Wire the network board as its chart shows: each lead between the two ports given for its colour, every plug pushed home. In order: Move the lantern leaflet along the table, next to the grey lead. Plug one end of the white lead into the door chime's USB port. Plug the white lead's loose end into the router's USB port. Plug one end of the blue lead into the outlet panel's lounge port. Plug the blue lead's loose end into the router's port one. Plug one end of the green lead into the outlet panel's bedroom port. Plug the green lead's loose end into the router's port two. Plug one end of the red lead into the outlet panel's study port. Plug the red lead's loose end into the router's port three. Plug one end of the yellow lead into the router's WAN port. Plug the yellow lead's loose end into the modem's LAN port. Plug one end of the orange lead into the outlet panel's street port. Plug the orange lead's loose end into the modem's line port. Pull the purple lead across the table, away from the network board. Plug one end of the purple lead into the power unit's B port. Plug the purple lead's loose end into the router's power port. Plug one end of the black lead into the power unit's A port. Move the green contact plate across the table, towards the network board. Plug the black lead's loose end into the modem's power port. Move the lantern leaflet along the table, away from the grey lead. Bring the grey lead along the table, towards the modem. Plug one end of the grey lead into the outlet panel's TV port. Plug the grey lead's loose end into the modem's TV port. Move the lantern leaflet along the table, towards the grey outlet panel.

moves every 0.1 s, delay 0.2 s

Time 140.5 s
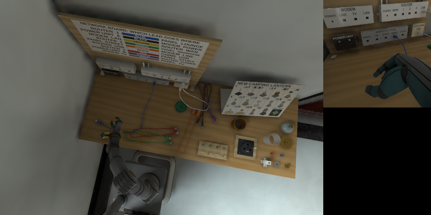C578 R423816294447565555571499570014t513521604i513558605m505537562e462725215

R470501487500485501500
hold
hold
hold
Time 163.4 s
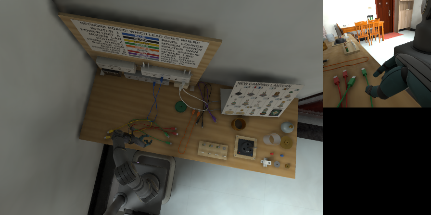C578 R486816264568564537548500412014t513521604i513558605m506536562e463729223

R523501494500524500500
R523502493500524500500
R524501493500525500500
R523502494500523500500
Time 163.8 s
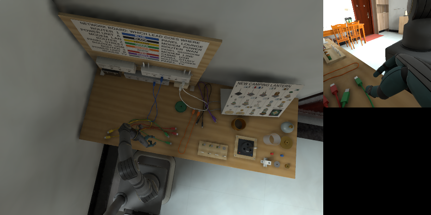C578 R492817261574564519525500403014t513521604i513558605m506536562e465732228

R516501496500517500500
R509501498
hold
hold
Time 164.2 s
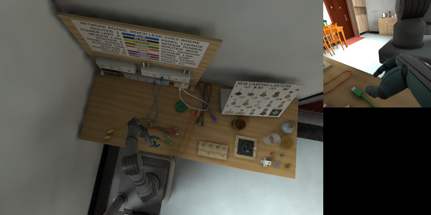C578 R500818258577564497496500400014t513521604i513558605m506536562e469734232

hold
R510511500500504500500
R520522501500509500500
R529532502500513500500e518521527
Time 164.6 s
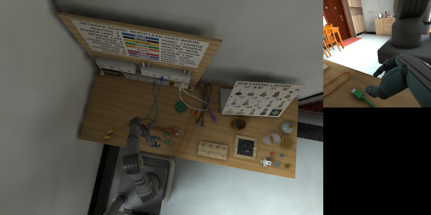C578 R501818258577564495493500400014t513521604i513558605m506536562e469734233

R531534502500514500500e527523528
R528533502500512500500e531523526
R524531501500510501500e528522521
R516526500e521518515
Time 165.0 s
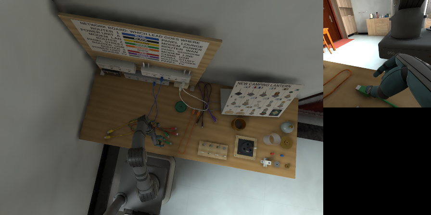C578 R510828258575564484479500402014t513521604i513558605m506536562e474740240

R510520499501503501500e514513510
R504512499501501500500e508507505
R501505500
hold
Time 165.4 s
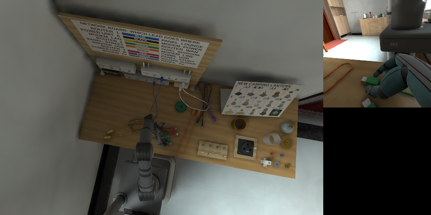C578 R515836258574564479472500404014t513521604i513558605m506536562e482746246

hold
Rt500502500i500497500
Rt500504500i500495500
Ri500495500
Rt499504500i500495500
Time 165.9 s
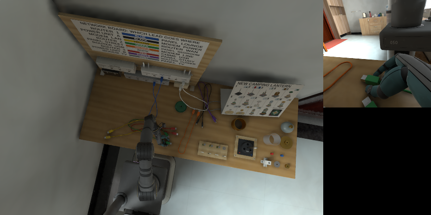C578 R515837258574564479472500404012t513522604i513556605m506536562e483747246

Rt499504500i500495500
Ri501494500
Rt500503499i501496499
Rt501510497i502489496m500500498
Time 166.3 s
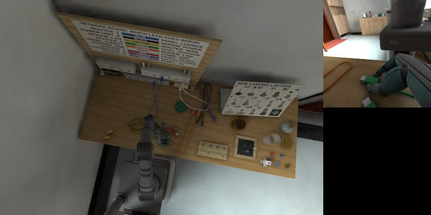C578 R515837258574564479472500404007t513525604i513552606m506536562e483747246

Rt501514495i502486494m500500497
Rt501509497i501492497
Rm500500497
hold
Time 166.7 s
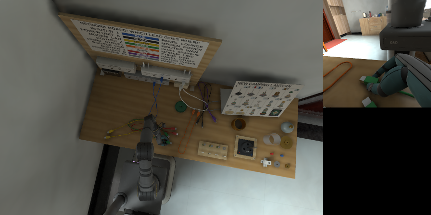C578 R515837258574564479472500404005t513526604i513549605m506537560e483747246

Rm500500497
hold
R501498500
R501486500m500500497e507491494
R501472502500499500500e509483488
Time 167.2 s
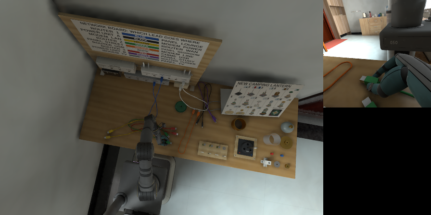C578 R515837258574564479472500404005t513526604i513550605m506537557e483747246

R503459512500493500500
R505453525500487500500
R507457537500481500500t501510497i502490496m500501499
R509463543500477500500t501512497i502488496
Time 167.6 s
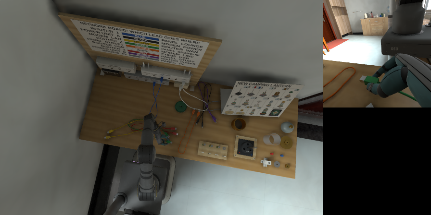C578 R515828260574564481476500403005t513526604i513550605m506537554e485743243

R510470545500475500500t501514496i502486495
R509473546500475499500t501516495i502484494
R505476544500475499500t502517494i504482493
R500478542500475499500t502518493i504481492
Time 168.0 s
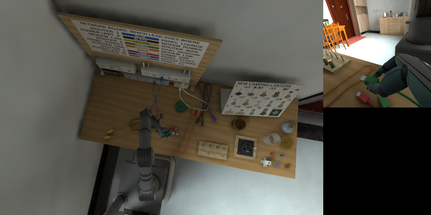C578 R518816274576565501501500400005t513527604i513550605m506538553e483739240

R491482535500475500500m500500499
R482486529500475500500t504518493
R470491522500475500500
R462495517500475500500t504513496i502488495
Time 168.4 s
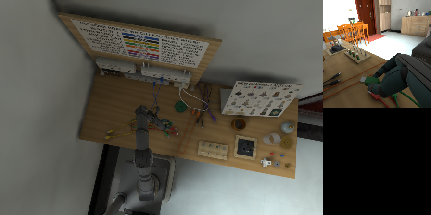C578 R517809289573565522529500404004t512526604i513549605m506538553e481738239

R460499516500475500500t503508498i501493498
R464503519500475500500
R473506526501475500500t501508498
R484509532501475500500i501492497
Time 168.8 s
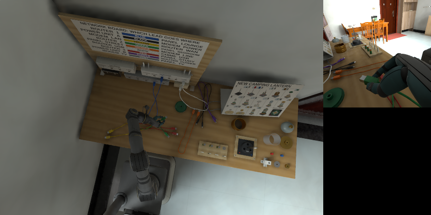C578 R505807296564565542555500416005t514526604i513550605m506538552e477735236

R495512539500475500500
R504514545500475500500t501510497i502490496
R510516549500475500500t501512496i502488495
R513516551500475500500t501514495i503486495
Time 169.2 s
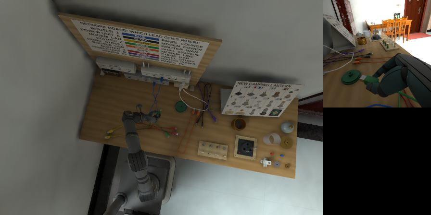C578 R499810307550564558576500435005t514526604i513550605m506538552e475735236

R514516552500474500500t501516494i503485494
R515516554501475501500t501518494i503483493
R515515558501476501500i502481492
R515514561501479501500t501518494
